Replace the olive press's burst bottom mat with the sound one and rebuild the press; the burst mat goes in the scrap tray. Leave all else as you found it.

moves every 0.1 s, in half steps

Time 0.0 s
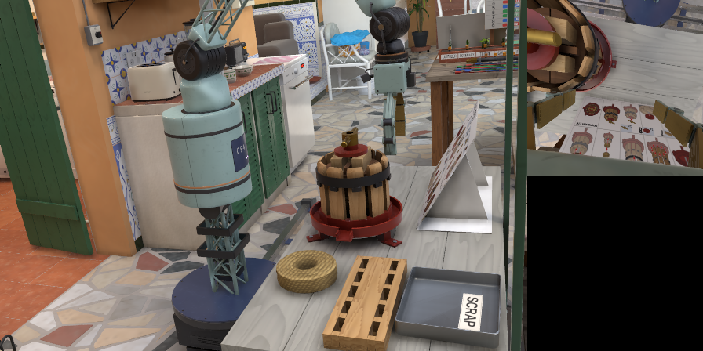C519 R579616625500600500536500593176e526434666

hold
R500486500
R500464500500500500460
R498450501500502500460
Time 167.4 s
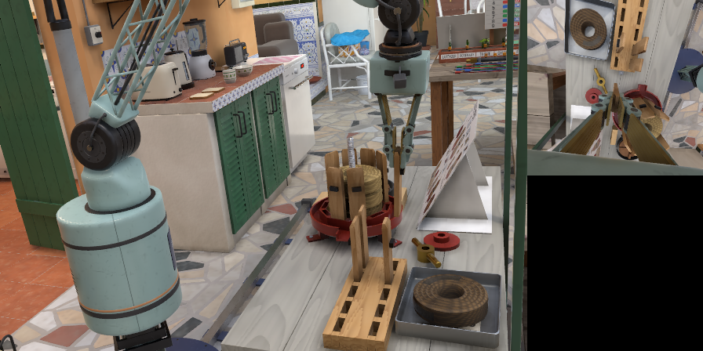C519 R567599554496599511407492535011e476451574

R536518620522498505500
R516532610520500504500
R494538591516500501500
R480536560513500499500
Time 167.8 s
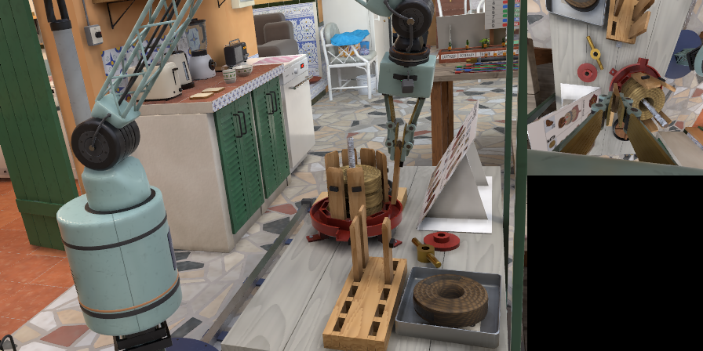C519 R570605578491597522407484533011e483455580

R475526532508500498500
R481512511
R493504503
hold
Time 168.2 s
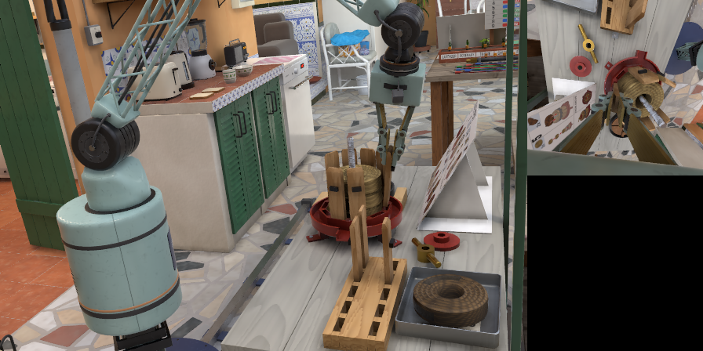C519 R567609582492596525407484533011e482454580

R502502499501500502500
R500500500
hold
R498500501
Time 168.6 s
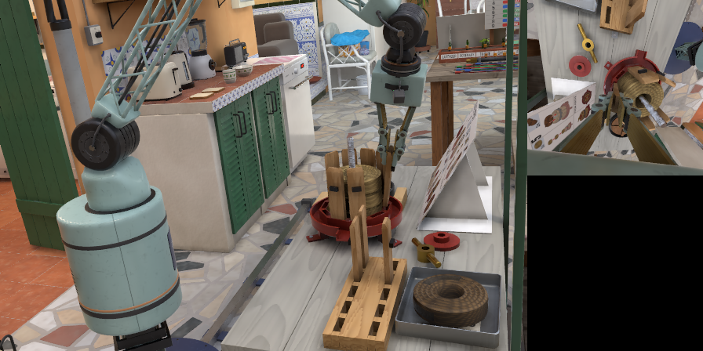C519 R567609582491596525407483532011e483455580

R498506501
R498510501
R498510501
R500506500
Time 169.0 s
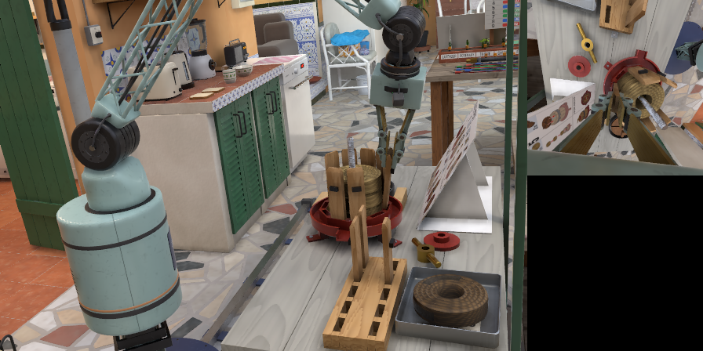C519 R566611582491596525407483532011e483455580

R504504498
R505502496
R503502492499500498500
R500500491498500496500
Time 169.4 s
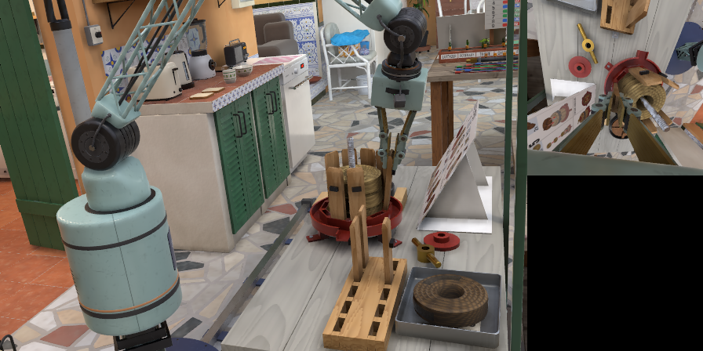C519 R567611581491596525407483532011e484456580

R496500500493502494500
R492500511488502493500
R489502523478502495500
R492504530475502498500
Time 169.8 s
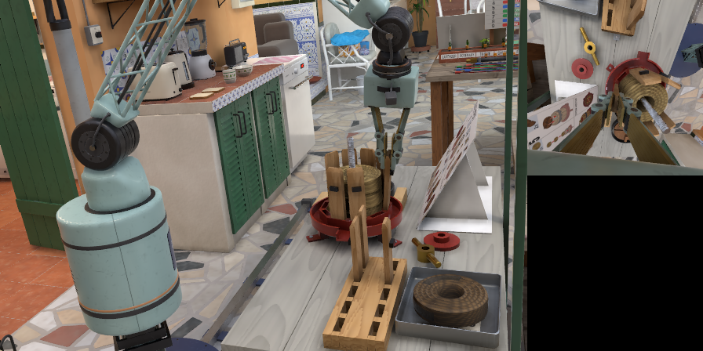C519 R565612583497598518407491535011e480452584

R495506531478500499500
R495508527481500498500
R495516522488500497500
R492518517492500497500
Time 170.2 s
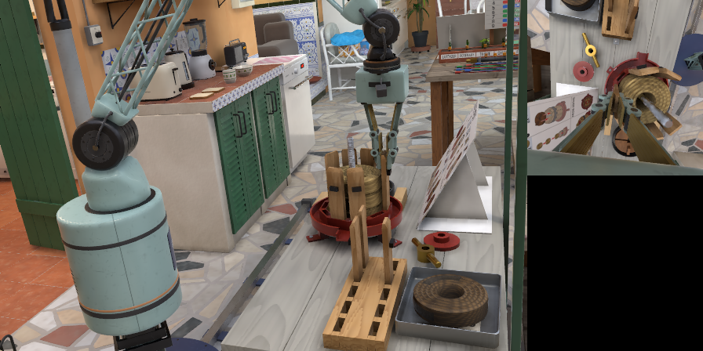C519 R564614589499600502407498536011e478450594

R494520511496500497500
R497514508499500498500
R500510504500500500500
R501508502
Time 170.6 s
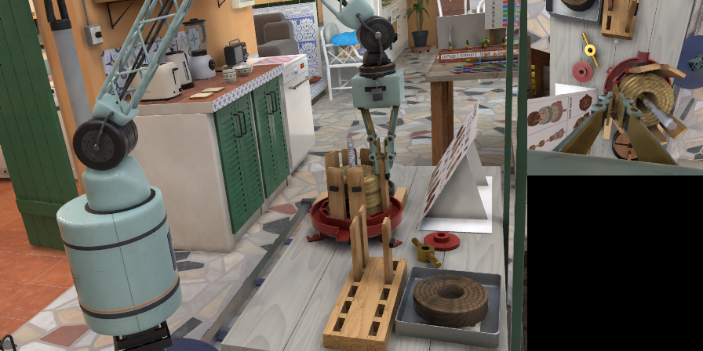C519 R563617591500600499407501536011e479450597

R500504500
hold
hold
hold
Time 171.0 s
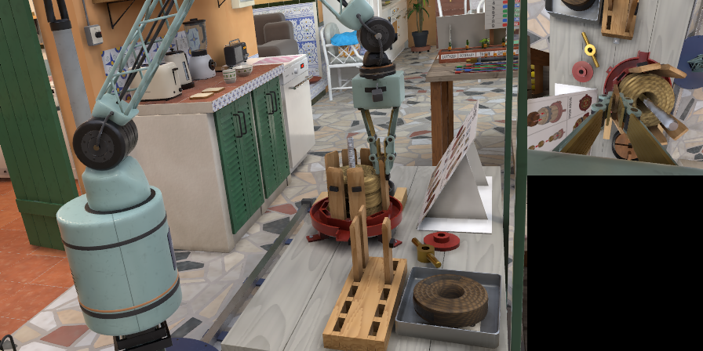C519 R563618591500600499407501536011e479450597

R500502500503500501513
hold
hold
R500500500
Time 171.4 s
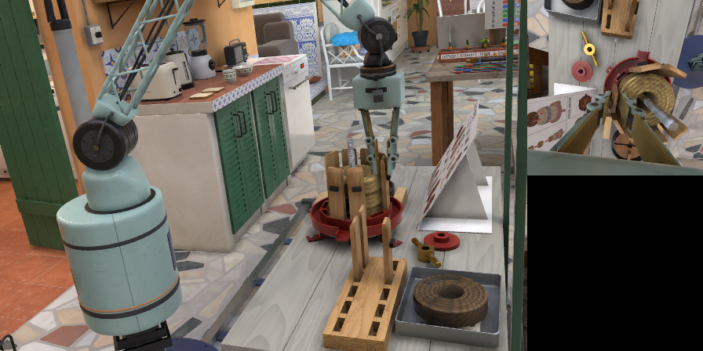C519 R563618591500600500407500536024e479451596

hold
R500498500
R500482500
R500456500
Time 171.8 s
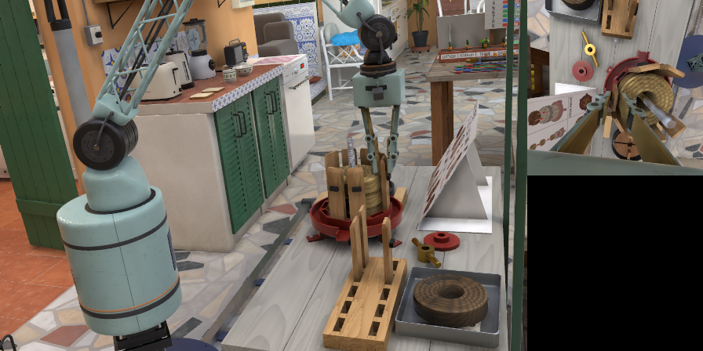C519 R564615591500600500407500536024e479450596

R499430498500500500518
R498416492
R495418476
R489428452
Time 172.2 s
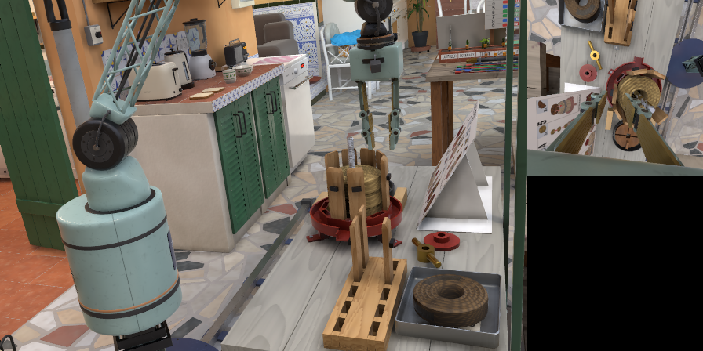C519 R563598587501600500407501536042e469443596

R485448425
R479468399
R478488382
R476502379
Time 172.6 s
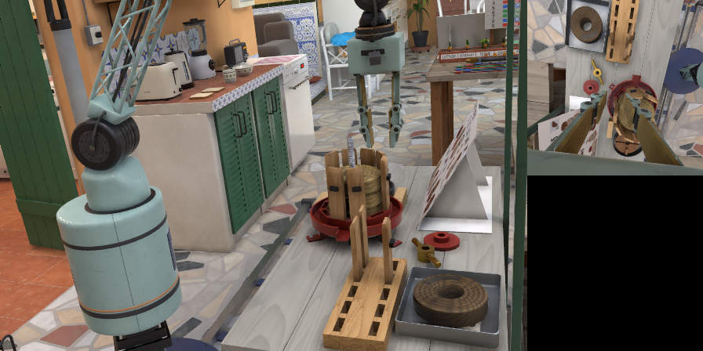C519 R558591564500600501407500536042e463440586

R474516379
R475528381
R474536384
R475546386
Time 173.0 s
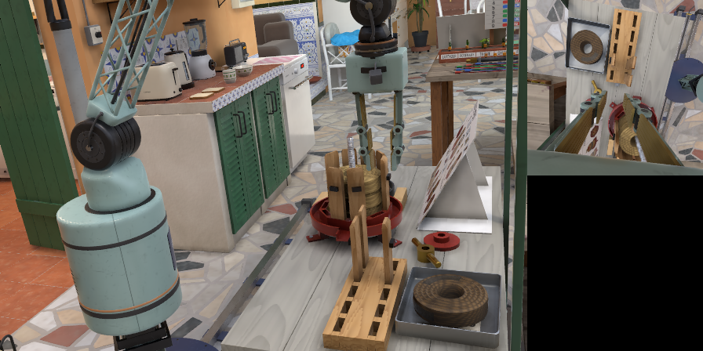C519 R553598539500600502407499536042e464443573

R478554391
R479564399
R484570419
R489572448
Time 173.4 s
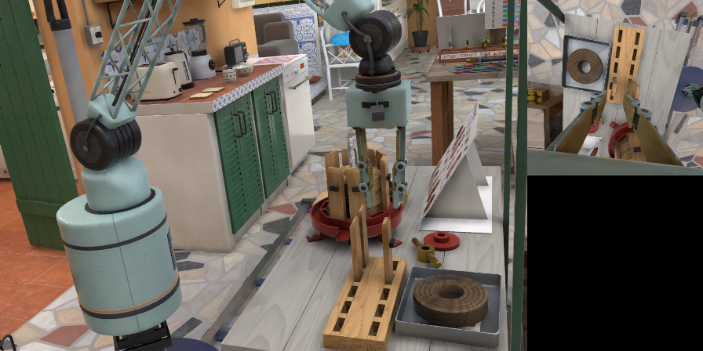C519 R549612519500600502407499536042e468450559

R495572476
R498572492
R499562498
R500546500
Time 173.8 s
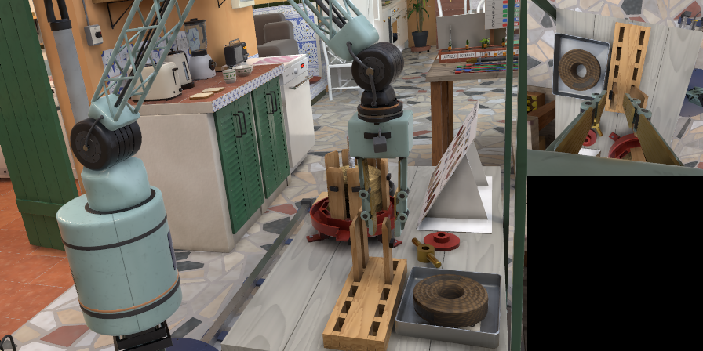C519 R549626517499600501407499536042e475456554

R500526500497500499460
R500512500499500498460
R500502500499500498460
R498498501499500498460
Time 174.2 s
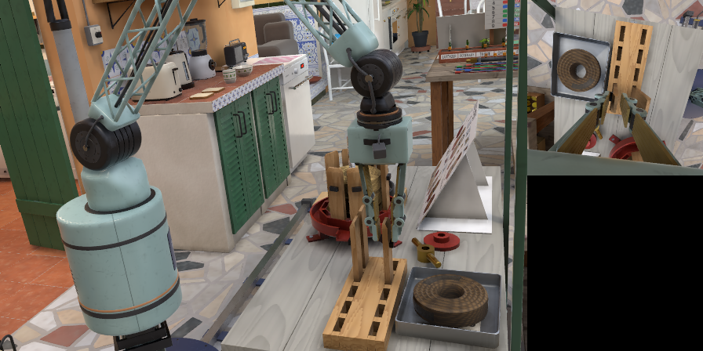C519 R549628517500600500407500536020e477458553

hold
R500500500
hold
hold
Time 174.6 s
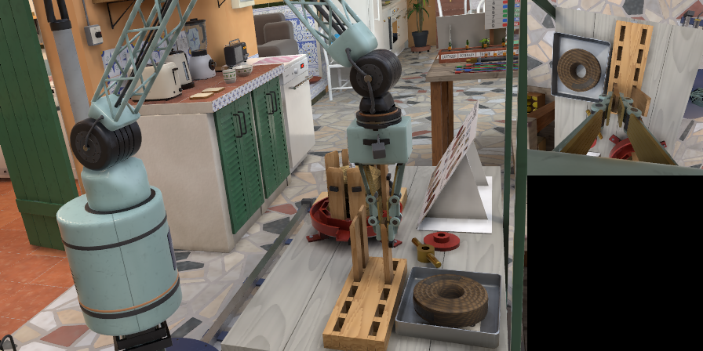C519 R549628517500600500407500536011e477458554

hold
hold
R500476500
R501452502
R502448508501504502500
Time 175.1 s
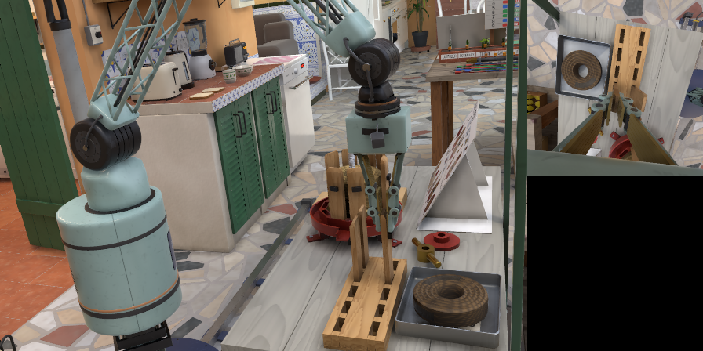C519 R549621517501600500407501537011e474455555

R506460522504510503500
R515462550511522504500
R523456582517534503500
R526456607521540501500
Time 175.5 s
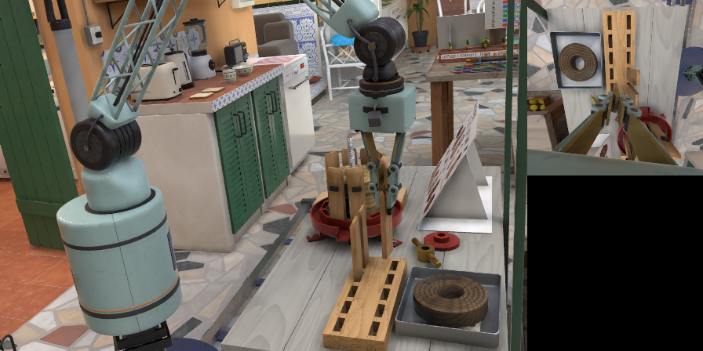C519 R553612530499600507416495554011e472452560

R522460618522542501500
R518468624524544500500
R512478625523540498500
R502490616520532495500
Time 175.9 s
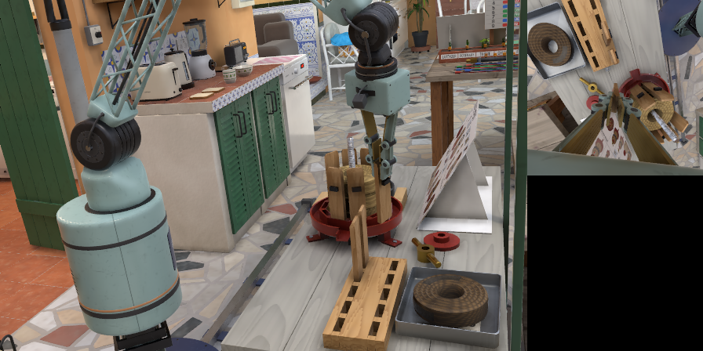C519 R556606557504598520437487577011e469447570

R489504600517524494500
R485512571512514497500
R485514544
R491510519505500502500
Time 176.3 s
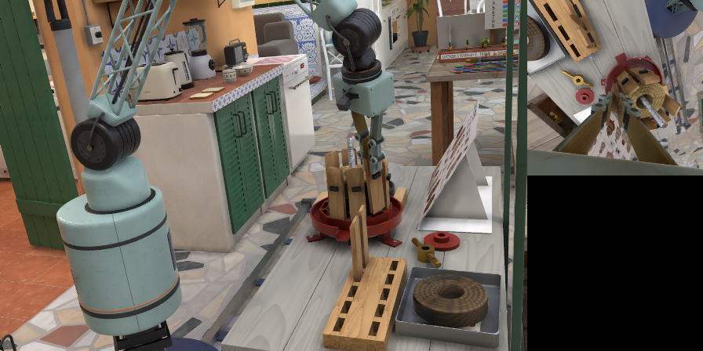C519 R553609571508597524444484581011e466444576

hold
hold
R500500500
hold
hold
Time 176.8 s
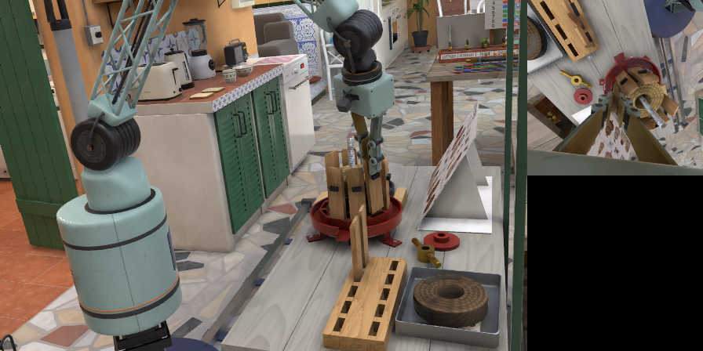C519 R553609571507596526444483581011e466444575

R499504503
R499510503
R501512502
R500508500
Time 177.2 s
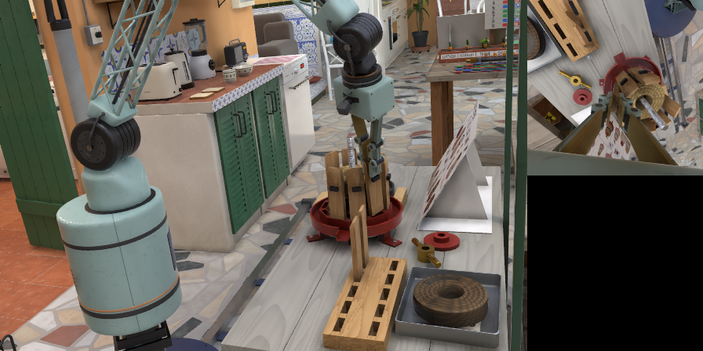C519 R553611572507596526444483581011e467445575

R500504496
R499500494
R498500492499502498500
R495502494496502497500
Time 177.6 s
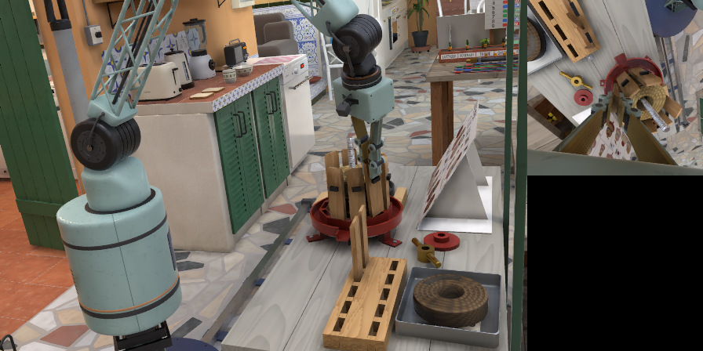C519 R552611570508596525444483581011e467445574

R496502502491502500500
R498502514486502504500
R505502524478500510500
R510504531475500514500
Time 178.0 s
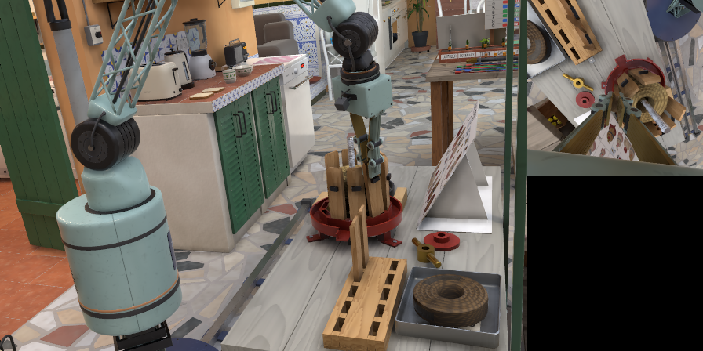C519 R553612574506599514445491583011e467444580

R514506531477500513500
R511512528484502508500
R507518525487502501500
R507520519491500500500
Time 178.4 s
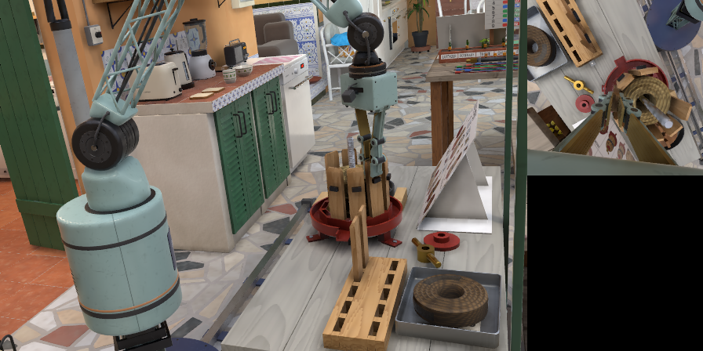C519 R555614579499600501446499584011e472446589

R506518513496500500500
R503516507497500499500
R502512504
R501508502
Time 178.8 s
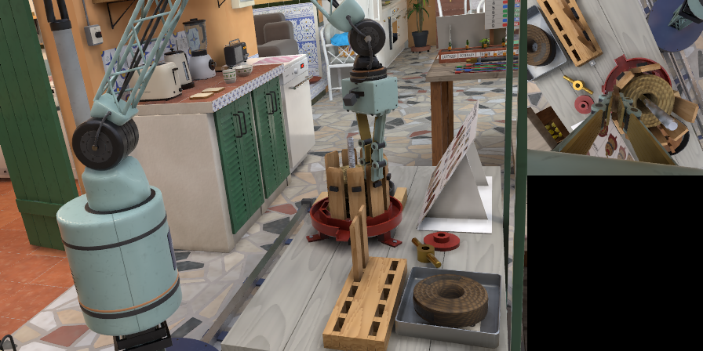C519 R555618581499600498446501584011e475448591

hold
hold
R500500500498500501500
hold
hold
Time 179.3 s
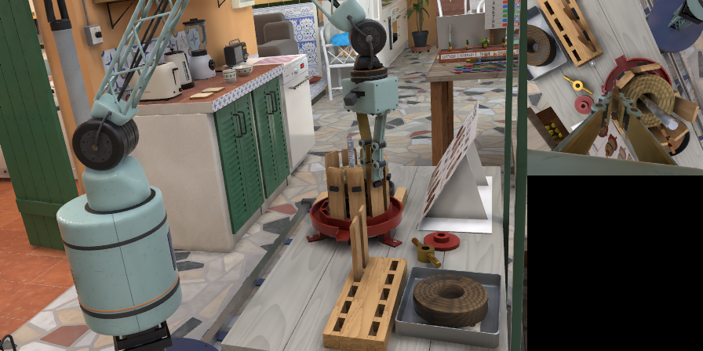C519 R555618581498600497446501584011e475448592

hold
R500500500502500499513
R500500500502500499500
R500502500504500498500
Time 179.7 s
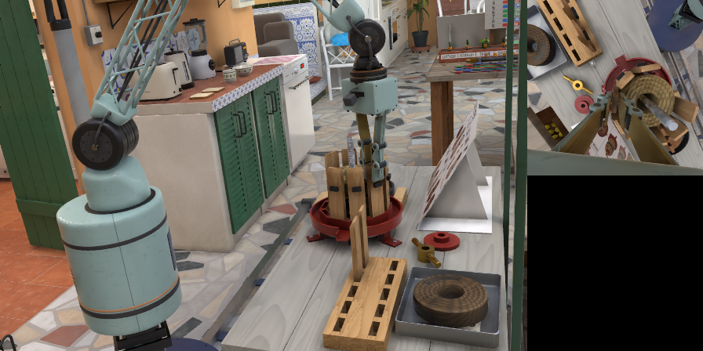C519 R555618580499600499446501584023e475448591

hold
hold
hold
R500498500
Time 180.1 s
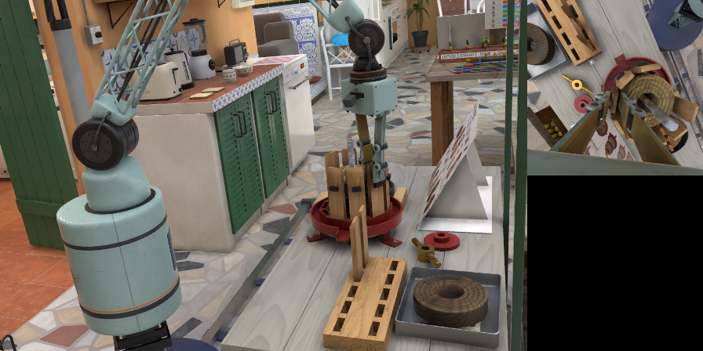C519 R555618581500600500446500584024e475448591

R500478500
R500450500500500500518
R498422496
R496410491500498500500
